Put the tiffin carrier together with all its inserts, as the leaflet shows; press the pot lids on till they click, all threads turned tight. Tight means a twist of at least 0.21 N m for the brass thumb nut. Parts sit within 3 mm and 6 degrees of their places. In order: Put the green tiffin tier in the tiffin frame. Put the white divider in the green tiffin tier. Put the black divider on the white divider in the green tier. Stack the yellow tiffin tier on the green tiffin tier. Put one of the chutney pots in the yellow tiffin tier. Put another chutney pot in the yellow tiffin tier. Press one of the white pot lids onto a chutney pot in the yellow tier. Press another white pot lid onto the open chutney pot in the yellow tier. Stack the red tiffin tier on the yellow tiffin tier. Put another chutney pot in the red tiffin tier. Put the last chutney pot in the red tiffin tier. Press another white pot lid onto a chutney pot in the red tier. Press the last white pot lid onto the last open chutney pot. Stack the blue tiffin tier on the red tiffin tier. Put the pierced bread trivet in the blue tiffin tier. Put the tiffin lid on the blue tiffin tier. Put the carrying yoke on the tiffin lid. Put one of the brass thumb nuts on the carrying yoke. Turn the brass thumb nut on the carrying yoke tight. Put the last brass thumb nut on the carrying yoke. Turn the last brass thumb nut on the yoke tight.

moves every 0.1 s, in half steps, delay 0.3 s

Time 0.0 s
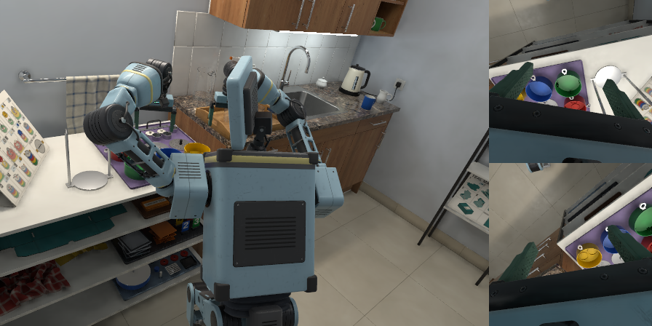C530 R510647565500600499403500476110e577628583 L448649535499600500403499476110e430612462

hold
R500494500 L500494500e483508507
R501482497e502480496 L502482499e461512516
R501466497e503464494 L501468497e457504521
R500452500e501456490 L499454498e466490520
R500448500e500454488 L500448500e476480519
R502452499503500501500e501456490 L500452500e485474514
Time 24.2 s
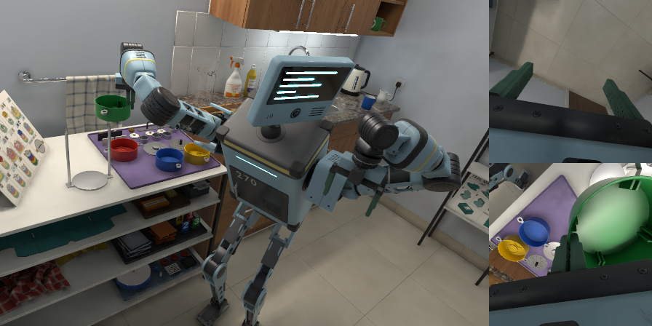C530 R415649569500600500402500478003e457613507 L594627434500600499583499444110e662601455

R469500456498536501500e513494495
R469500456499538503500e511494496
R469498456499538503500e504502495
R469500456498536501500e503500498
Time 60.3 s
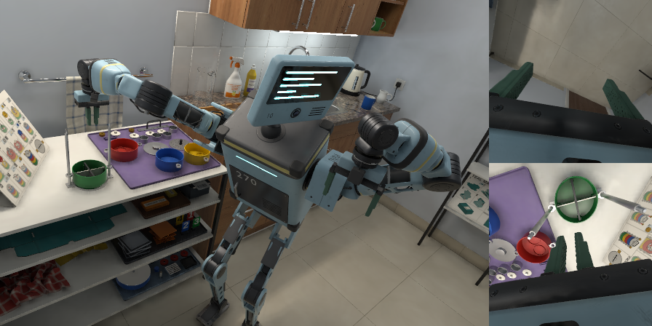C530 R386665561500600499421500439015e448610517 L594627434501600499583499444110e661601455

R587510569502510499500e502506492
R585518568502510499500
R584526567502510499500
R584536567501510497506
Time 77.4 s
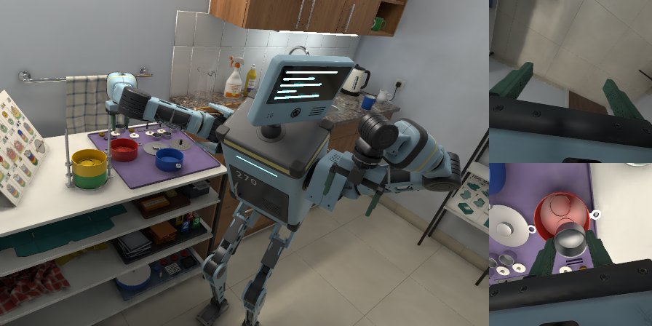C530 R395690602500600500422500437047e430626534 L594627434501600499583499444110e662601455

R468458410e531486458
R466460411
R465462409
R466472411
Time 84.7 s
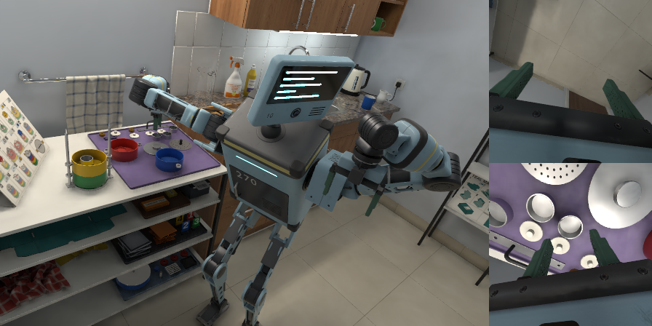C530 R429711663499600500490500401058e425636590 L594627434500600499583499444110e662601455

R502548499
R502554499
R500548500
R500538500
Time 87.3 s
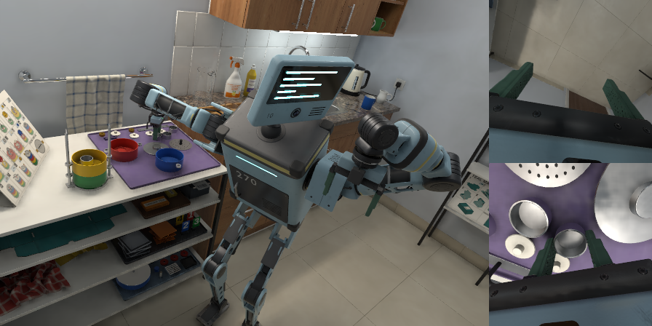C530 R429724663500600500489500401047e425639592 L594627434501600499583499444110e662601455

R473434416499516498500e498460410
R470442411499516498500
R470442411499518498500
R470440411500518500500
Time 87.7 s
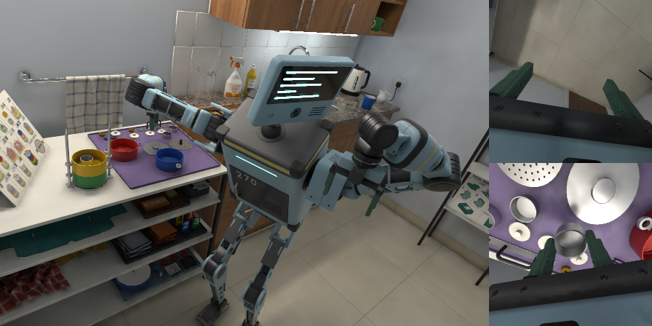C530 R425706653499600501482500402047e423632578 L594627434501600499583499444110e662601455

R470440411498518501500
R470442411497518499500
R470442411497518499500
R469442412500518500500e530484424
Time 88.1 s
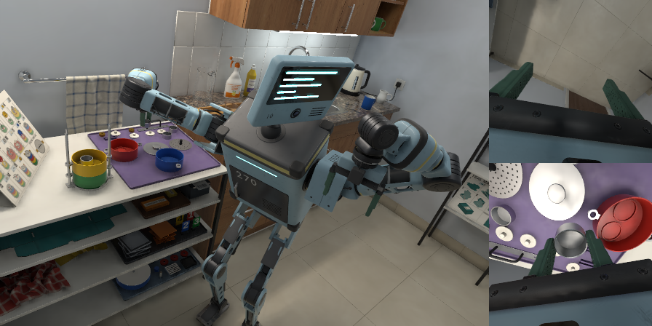C530 R418693633500600501469501405047e424626557 L594627434501600499583499444110e661601455

R469440412500518500500
R470440411499518498500
R470442411497518499500
R470442411498518501500
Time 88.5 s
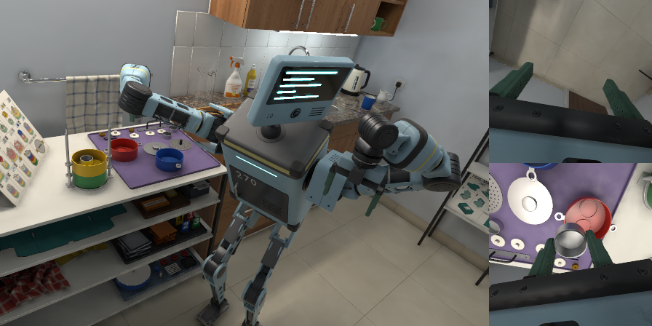C530 R411679612500600500455500411047e431622535 L594627434501600499583499444110e661601455

R469442412500518500500
R468448407500518500500e535490456
R467458405500518500500e544472460
R467468401498518501500e543476463
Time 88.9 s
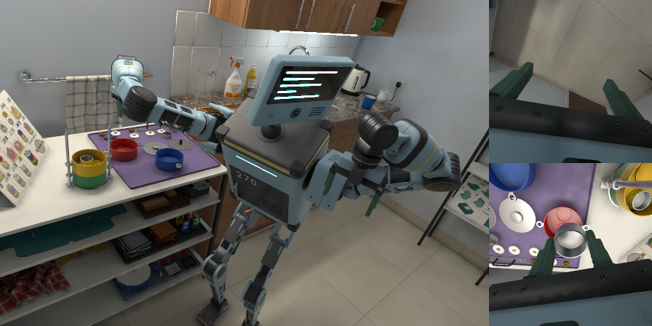C530 R405667595500600500444500417047e436622525 L594627434501600499583499444110e661601455

R465478398498518501500e540486465
R465494398500518500500e535494468
R465510398500518500500e527510468
R471542412498514501500e516532468
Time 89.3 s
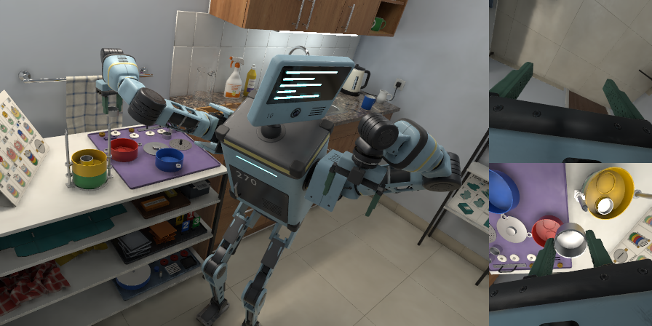C530 R396657571500600500432500427047e447618513 L594627434501600499583499444110e661601455

R478572432498512501500e508550467
R487594461e504556472
R494606485e498556480
R498610497e495552487
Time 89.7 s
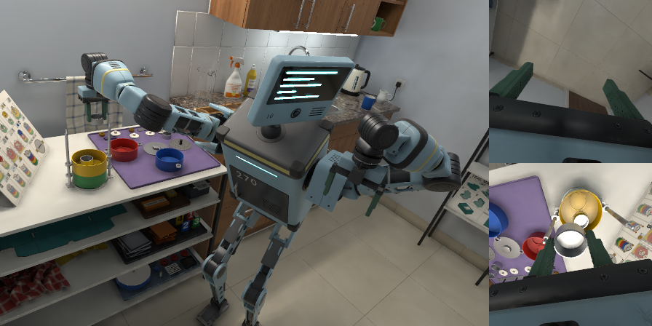C530 R389663551500600500424500435047e451624506 L594627434500600499583499444110e662601455

R500608500
R501604502
R501596502e494564494
R500576500
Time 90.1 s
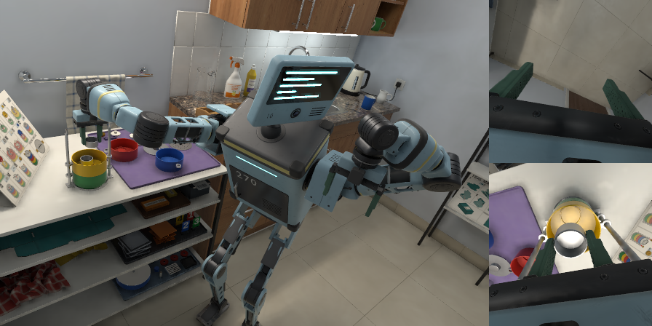C530 R388683547501600500422500437047e450633503 L594627434500600499583499444110e661601455

R500554500
R500526500
R500506500
hold
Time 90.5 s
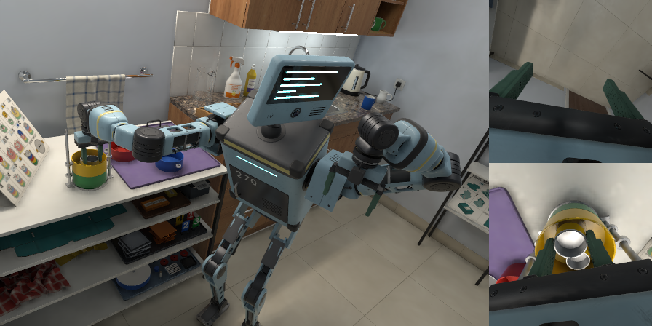C530 R388705547500600500422500437047e449647501 L594627434500600499583499444110e662601455

hold
R500502500500502500500
R500506500
R500508500
R500510500
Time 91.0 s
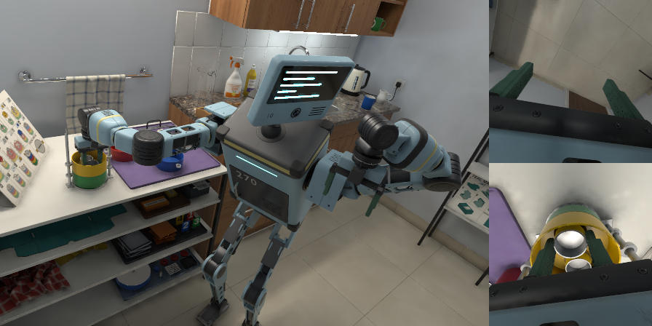C530 R388707547500600500422500437047e449648501 L594627434500600499583499444110e662601455

R500510500
R500510500
R500508500
hold
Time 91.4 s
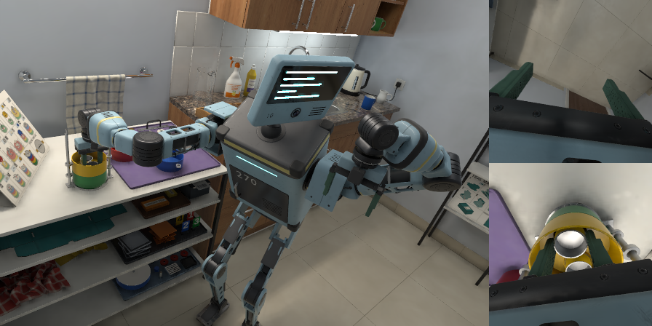C530 R388709547500600500422500438047e449649501 L594627434500600499583499444110e662601455

hold
R500500500500500500510
R500500500500500500507
hold
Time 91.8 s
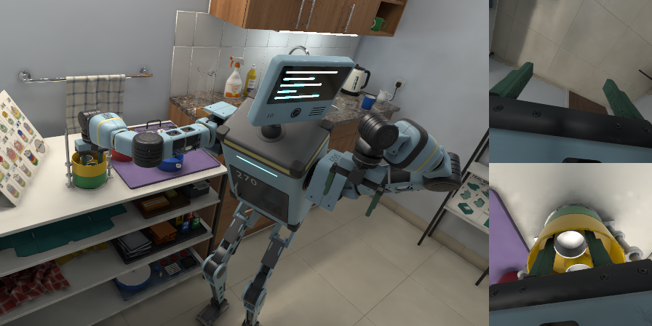C530 R388710547500600500422500438047e449650501 L594627434500600499583499444110e662601455

hold
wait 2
R500470500
R500436500
R500410500
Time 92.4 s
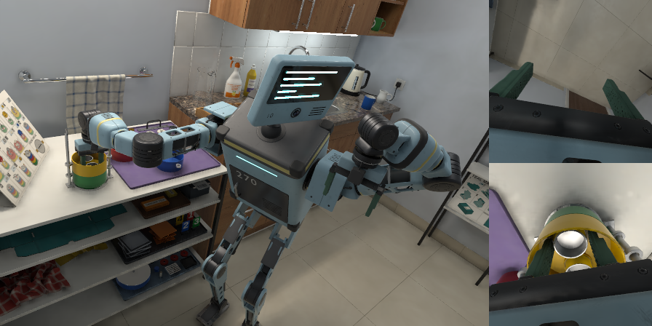C530 R388710547500600500422500438054e449650501 L594627434500600499583499444110e662601455

R502398499e501440506
R500390500
R499390503
R498392515
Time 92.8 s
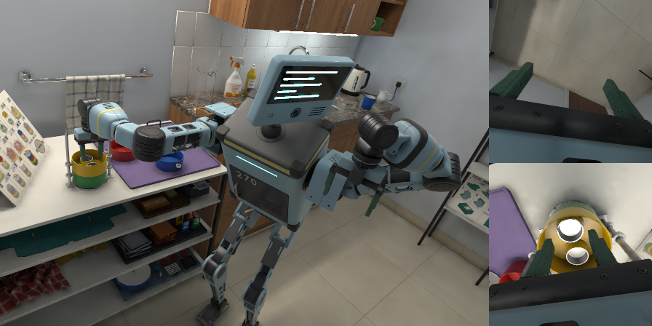C530 R388695547500600500422500438054e450644501 L594627434500600499583499444110e662601455

R496402533500500500488
R493426562e474450543
R491454587500500500480e463460555
R489480604e455474561
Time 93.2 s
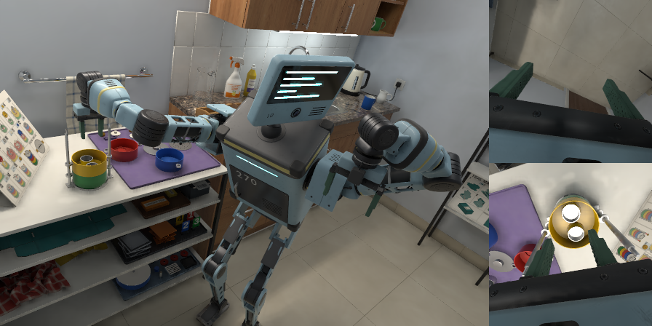C530 R388671549500600500422500438054e450631504 L594627434501600499583499444110e662601455

R487502608e452488563
R487516608e453496565
R488528605500500500494e457502565
R490538601
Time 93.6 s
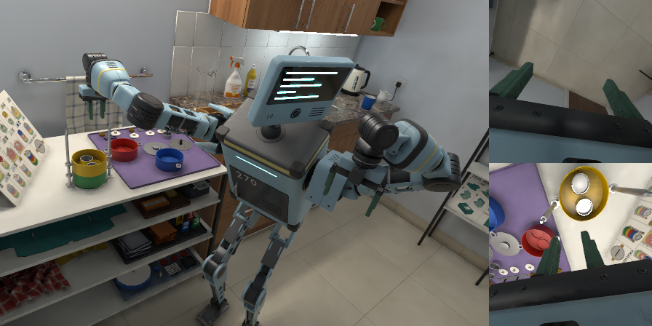C530 R386663569500600500422500438033e442622516 L594627434500600499583499444110e661601455

R489544599
R488550598
R490554597
R490554597
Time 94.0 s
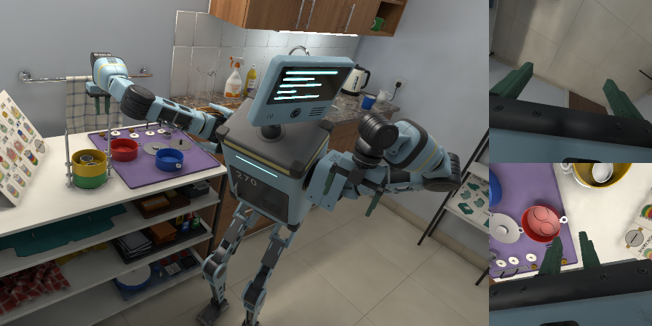C530 R384669592500600499422500438027e433623531 L594627434500600499583499444110e662601455

R490552597e475520580
R490552597e479518587
R490552597
R489552595
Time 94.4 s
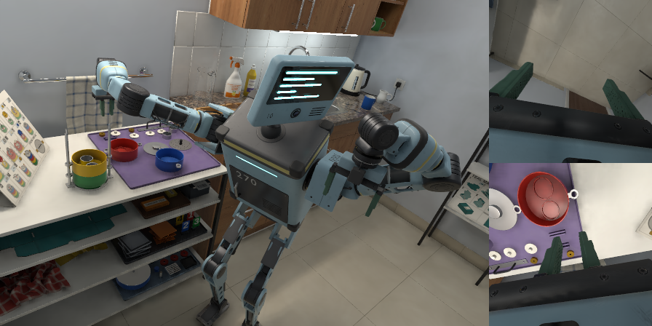C530 R382681613500600499422500438027e425628547 L594627434500600499583499444110e662601455

R489554595
R490554597
R490554597
R489552588
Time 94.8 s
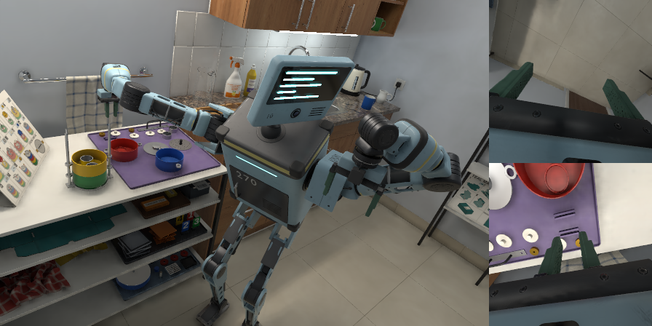C530 R380694637500600499422500438027e421636573 L594627434500600499583499444110e662601455

R490550573
R495550543
R498544513
R497524499
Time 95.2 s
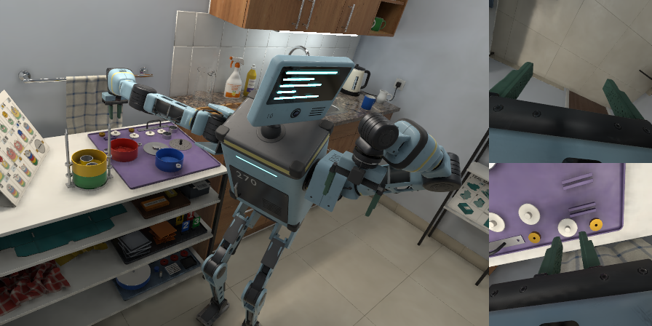C530 R378705656500600499422500438027e426645596 L594627434500600499583499444110e662601455

R497508499
hold
R500500500
R500504500
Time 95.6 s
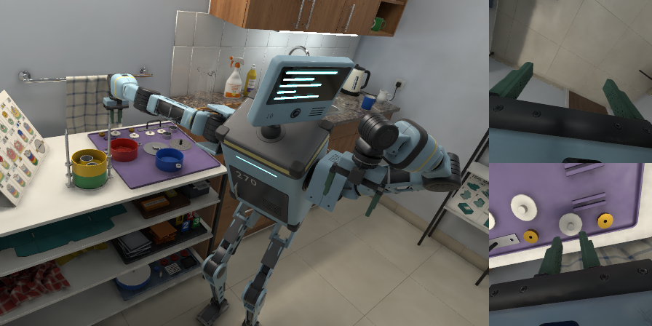C530 R378711658500600500422500438027e427648599 L594627434500600499583499444110e661601455

R499524498
R500546500500498500500
R500552500
R500548500
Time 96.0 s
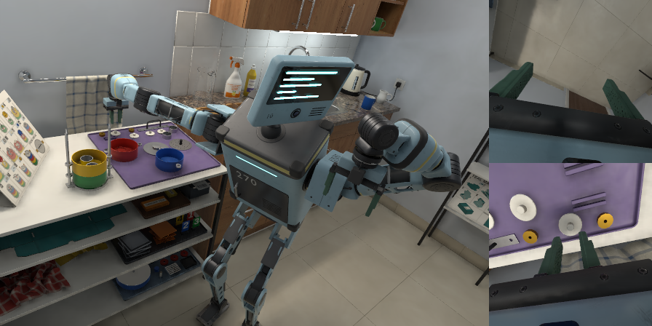C530 R378714658500600500422499438027e427649599 L594627434500600499583499444110e661601455

R500538500
R500528500
R498514501
hold
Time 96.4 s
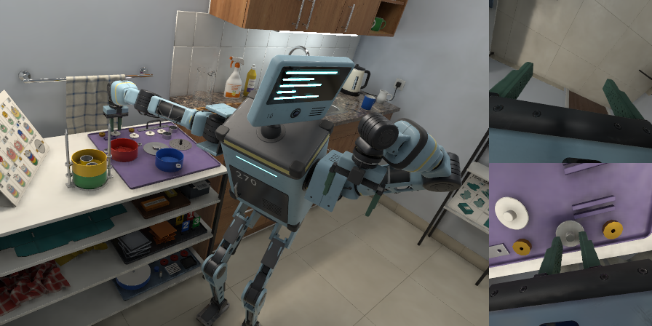C530 R378723658500600500422500437027e428652601 L594627434500600499583499444110e661601455

R500500500
R499500498500500500473
R500500500
hold
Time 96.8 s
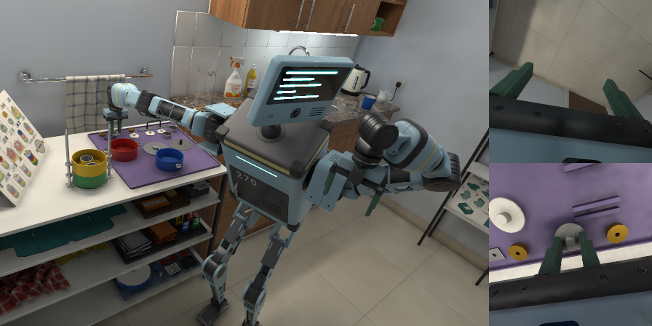C530 R378726658500600500422500437027e429653603 L594627434500600499583499444110e661601455

hold
hold
hold
R500472496e492482486
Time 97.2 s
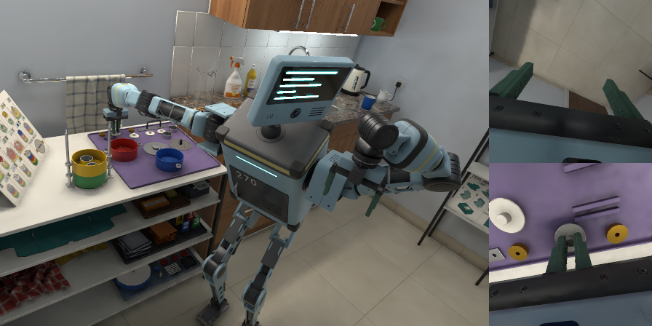C530 R378726658500600500422500437012e429653603 L594627434500600499583499444110e661601455

R502442487e482466466
R501426462e476456435 Le500498500
R501424439e472452410
R501434418e475452399
R502448406e483456396
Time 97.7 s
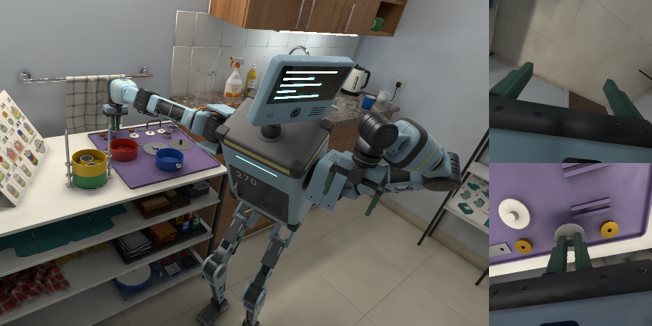C530 R378718656500600500422499437012e427649599 L594626434501600499583499444110e661601455

R502456401e491462398
R502456401e499468401
R504458400e507468405
R503458398e516468405
